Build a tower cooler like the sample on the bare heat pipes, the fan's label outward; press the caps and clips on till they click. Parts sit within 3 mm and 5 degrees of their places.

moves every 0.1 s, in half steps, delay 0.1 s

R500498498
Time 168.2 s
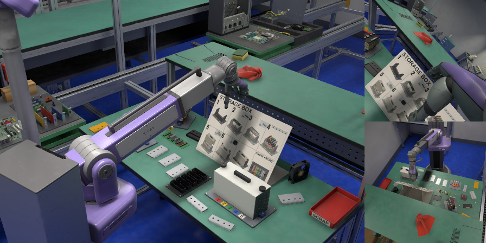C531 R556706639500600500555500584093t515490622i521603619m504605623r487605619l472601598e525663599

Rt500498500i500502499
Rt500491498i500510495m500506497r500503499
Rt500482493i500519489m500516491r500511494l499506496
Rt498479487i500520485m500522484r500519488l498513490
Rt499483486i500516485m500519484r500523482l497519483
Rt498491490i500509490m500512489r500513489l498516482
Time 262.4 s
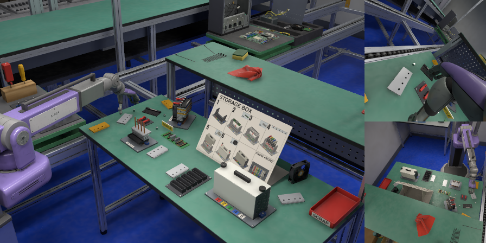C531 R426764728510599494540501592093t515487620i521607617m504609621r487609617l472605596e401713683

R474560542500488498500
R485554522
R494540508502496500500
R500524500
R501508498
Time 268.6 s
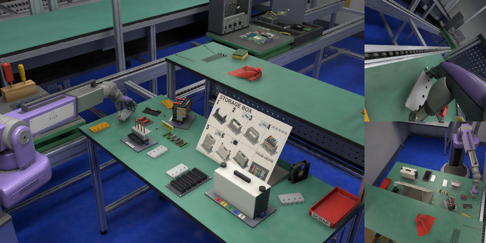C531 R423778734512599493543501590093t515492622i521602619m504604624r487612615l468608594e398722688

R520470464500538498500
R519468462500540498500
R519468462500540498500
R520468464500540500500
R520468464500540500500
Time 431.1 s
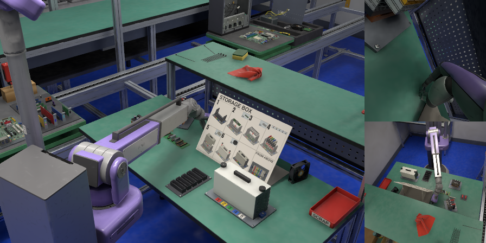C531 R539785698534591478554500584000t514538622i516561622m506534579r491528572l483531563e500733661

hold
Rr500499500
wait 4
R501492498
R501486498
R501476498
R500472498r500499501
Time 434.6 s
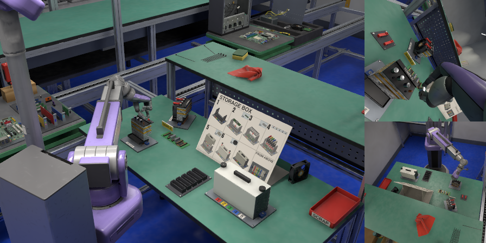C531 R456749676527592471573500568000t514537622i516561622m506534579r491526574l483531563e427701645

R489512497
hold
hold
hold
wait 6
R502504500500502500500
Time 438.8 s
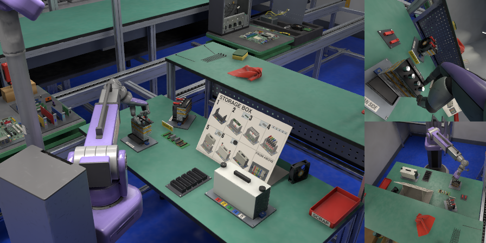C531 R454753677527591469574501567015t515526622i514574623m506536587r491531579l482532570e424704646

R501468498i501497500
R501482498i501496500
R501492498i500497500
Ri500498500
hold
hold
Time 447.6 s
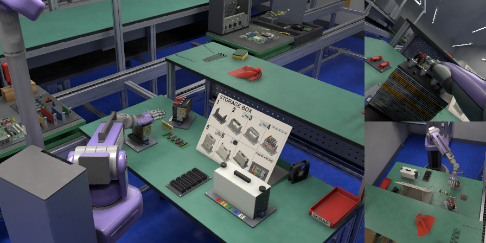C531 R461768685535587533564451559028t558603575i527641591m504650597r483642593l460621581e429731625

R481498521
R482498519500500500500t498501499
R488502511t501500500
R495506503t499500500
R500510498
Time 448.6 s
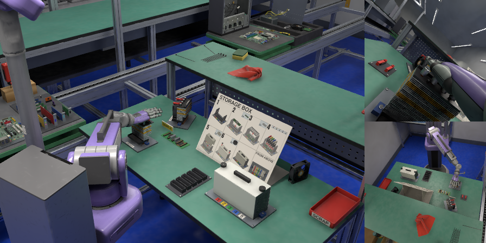C531 R457770690536587533564451559026t555604574i527641591m504650597r483642593l460621581e425733630

R507518502
R507520502500500494500t502499500
Rt500500501
Rt501499500
R505520503502500493500
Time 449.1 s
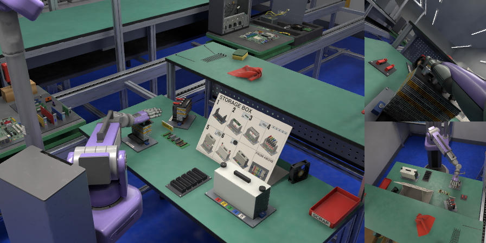C531 R457770690537587533563450559026t555604574i527641591m504650597r483642593l460621581e425733630

R507520502t498501501
Rt494502501
Rt496501501
R506514500503500495500t501499501
R504506499502500500500
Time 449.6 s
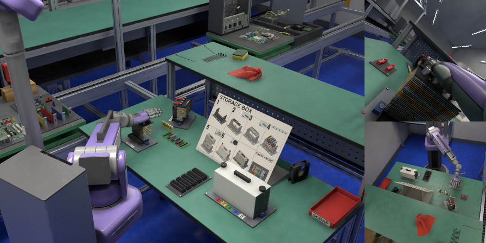C531 R457770690537587533563451559025t552605574i527641591m504650597r483642593l460621581e425733630

R504496499502500501500t504498500
R503486497502500500500
R499484502t502499500
R490488509t501500500
R484496517t499501500
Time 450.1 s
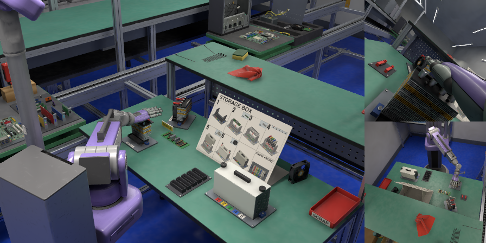C531 R457768690536587533564451559027t557603575i527641591m504650597r483642593l460621581e425731630

R482498519
R486500516
R493504506
R500508500t501500500
R501510498
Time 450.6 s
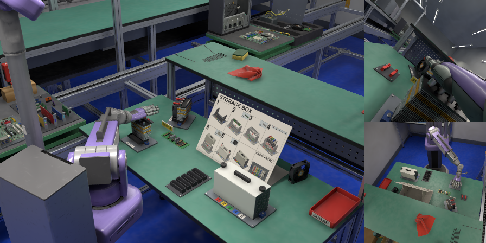C531 R453768694536587533564451559026t556604575i527641591m504650597r483642593l460621581e422731634

R502510500t499500500
R502510500501500498500t497501500
R502512501501500496500t496502500
R502514501500500494500t499501500
R504518501t499500500
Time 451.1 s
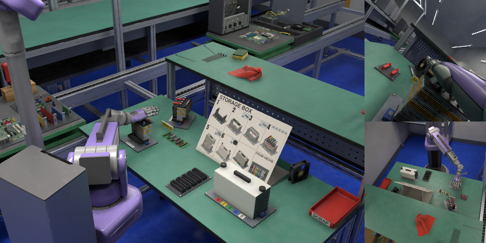C531 R453770694537587534564450559026t554605574i527641591m504650597r483642593l460621581e422733634

R505520503500500494500t499500500
R503520503t503499500
Rt505498500
R503520503t506498500
Rt505498500
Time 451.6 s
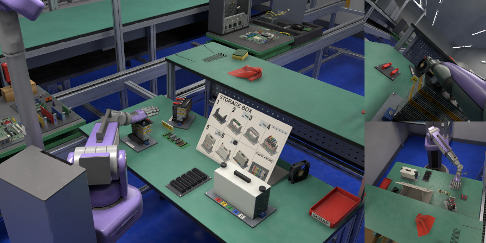C531 R453770694537587534563450559025t553605574i527641591m504650597r483642593l460621581e422733634

Rt505498500
R503518503
R500510502501502496500
R500500500500502498500
R500492500500500498500
R501484496500500498500
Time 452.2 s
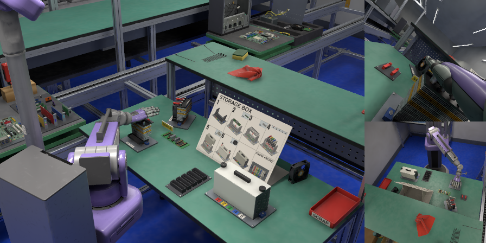C531 R453770694535588533565452559027t557603574i527641591m504650597r483642593l460621581e423732634

R513480484
R527482468t498501500
R542488454
R546492447
R548496446500502500500t498500500
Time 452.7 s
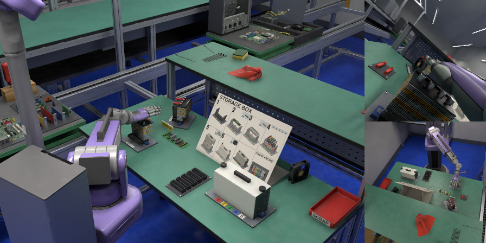C531 R459767687536587533564452559027t557604574i527641591m504650597r483642593l460621581e428729626

R545496449t500499500
R534498462t499500500
R524498473
R511500487t500501500
R504498493
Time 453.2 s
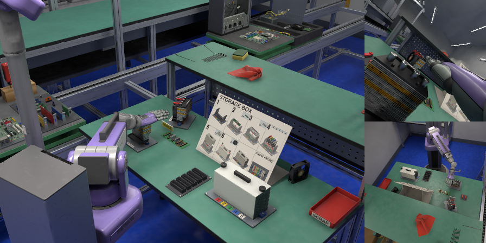C531 R467766678536587533565452559027t555604574i527641591m504650597r483642593l460621581e434728618

hold
hold
hold
hold
R502500500
hold
R502500500
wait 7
R501478498
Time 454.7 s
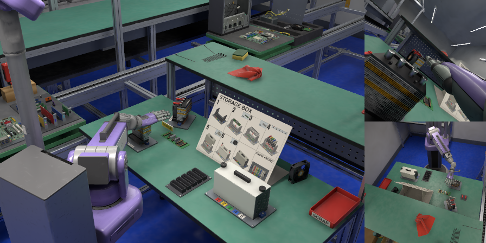C531 R467766677536587533565452559026t556604574i527641591m504650597r483642593l460621581e434728618

R501456498
R499438496499500502500
R499432494495500505500
R494432485490500511500
R488436478484500519500
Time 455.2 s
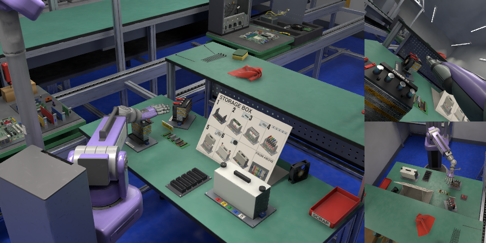C531 R467756677534589531566454560026t556604574i527641591m504650597r483642593l460621581e434719617

R485444473479500522500
R483452473477500524500
R482456471477500524500
R482456471477500524500
R485460473479500522500
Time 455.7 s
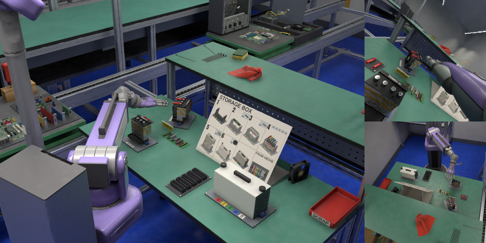C531 R462742670515598514573480566026t556604574i527641591m504650597r483642593l460621581e436696617

R486464477480500519500
R489472482486500516500
R493480487489500513500
R498488490
hold
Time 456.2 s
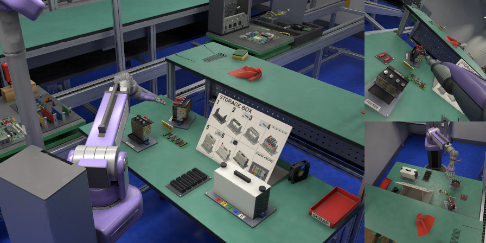C531 R458735665500600500574500567026t556604574i527641591m504650597r483642593l460621581e439687618

hold
hold
Rt504498501
Rt524479509i498497502m500498501r500499501
Rt529446525i496494505m500496502r502498502l502501499
Rt508414537i496494504m500487505r503494505l505502498
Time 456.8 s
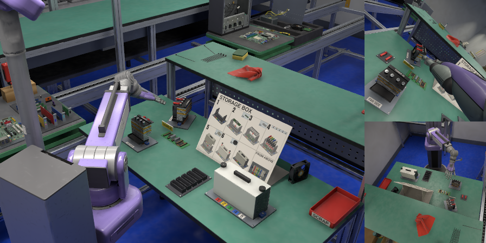C531 R458734664500600500574500567036t571593579i526639593m504648598r483641593l460621580e439687618

Rt465399530i497493505m500486504r504493505l506503497
Rt435412507i498495503m500491501r503496502l506502497
Rt444446493m500495500r502497502
Rt469474488
Rt491490493
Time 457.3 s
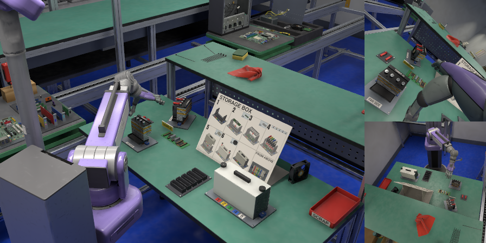C531 R458734664500600500574500567093t521469610i521631599m504633602r487634599l467624577e439687618

R504486499t497506502i500496504m500495504r500496504l502498503
R509460496t499510507i500493507m500492507r500492506l502495506
R527440491t499512508i500490508m500490509r500490508l503493509
R549432481502502501500t499510506i500490508m500489509r500489509l502492509
R572438475503504503500t500510505i500489508m500489508r500489508l502493508
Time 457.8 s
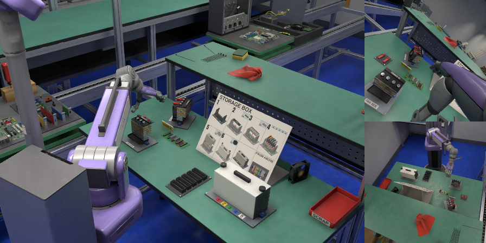C531 R461726664500600500574500567093t515474614i521622607m504623611r488624607l470618585e440682617

R589450469505504505500t500509504i500489508m500489507r500489508l501492507
R601466466505504505500i500490507m500495504r500490507l501491507
R606480463505504505500i500496503m499496503r500496503l500495504
R608490462505504503500t500501500i500496502m499496503r500497502l500496503
R612494461505506503500t500501501m500498501
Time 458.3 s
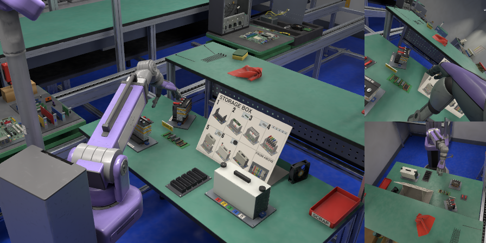C531 R484717656495600504576501565093t515486620i521609617m504611620r488610617l472606595e459673610

R614494461505506505500t500498499i500496502m500497501
R614496461507506504500t500496497i500499500m500499500r500499500
R614496461507506502500t500501500
R612496461505506503500i500501499
R614496461505506503500
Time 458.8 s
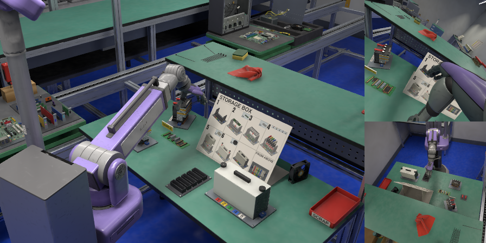C531 R515716645491599510579501561093t515486620i521606617m504608621r488608618l472605596e487673599

R614498461505504503500
R614498461507504502500
R614496461507506504500
R612496461507506504500
R612496461505506503500
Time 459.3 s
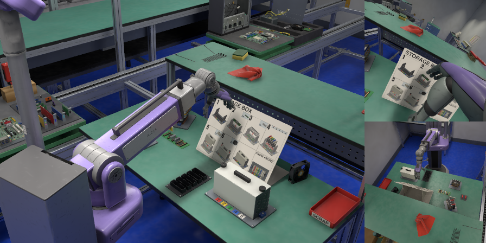C531 R544715635487598516582501558093t515487620i521606617m504608621r488608618l472605596e512672591

R612498461505506503500
R612498461505506503500
R610496462507506502500
R612496461507506502500
R612496461507506502500
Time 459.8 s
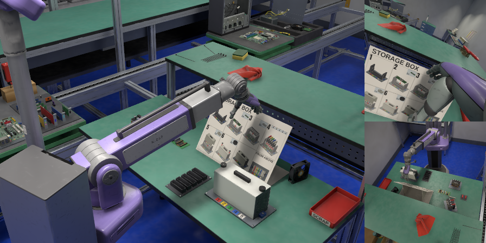C531 R572715626485596522584501554093t515487620i521606617m504608621r488608618l472605596e537672583

R610498462505506503500
R610496462507506502500
R610496462507506502500
R610500462507504502500
R608504462505504503500
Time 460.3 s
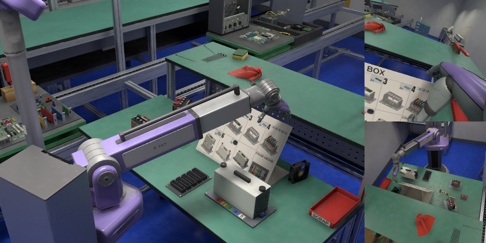C531 R597714617483595527586501550093t515487620i521606617m504608621r488608618l472605596e558672576

R602514464505506503500
R595526468507506502500
R585542470
R572554473504504501500
R555564480
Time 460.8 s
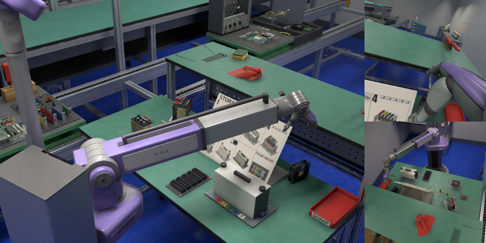C531 R623723608481593533588501547093t515487620i521606617m504608621r488608618l472605596e586680567

R542572485502502500500
R528576489502502500500
R516574492
R507574494
R503570497
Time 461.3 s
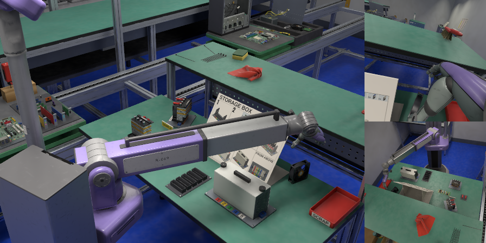C531 R631742605482592535589500546093t515487620i521606617m504608621r488608618l472605596e593697565

R500568498
R498566500
R498558500
R498544500
R498524499
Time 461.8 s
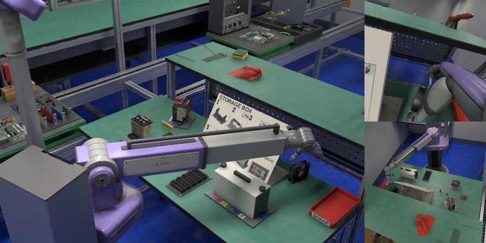C531 R631758605482592534589500546093t515487620i521606617m504608621r488608618l472605596e593711565

R498508499
hold
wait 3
R496496499
hold
hold
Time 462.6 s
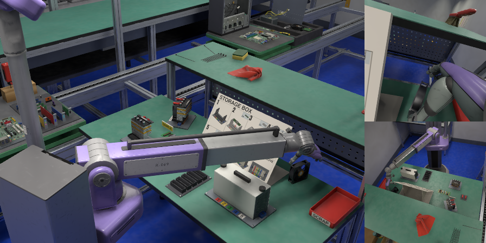C531 R631759605482592534589500546093t515487620i521606617m504608621r488608618l472605596e592712565

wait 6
R498510500
R498520500
R496526499502498500500
R496522499
R498520499
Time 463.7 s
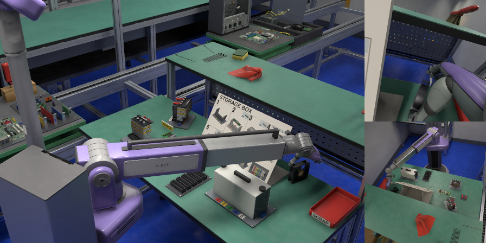C531 R630762605482592535589500547093t515487620i521606617m504608621r488608618l472605596e592715565

R500518500
R500518498
R498516499
hold
R498502500
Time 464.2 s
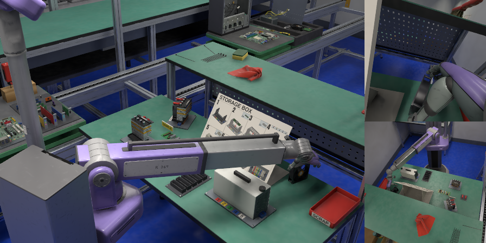C531 R630768605482592535588500547093t515487620i521606617m504608621r488608618l472605596e592720564

hold
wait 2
Rt500503502i500499501m500497502r500496502l500497502
Rt500507502i500496503m500495502r500495502l500496503
Rt500505501i500493503r500495501
Ri500496501m500495500r500495500l500498502
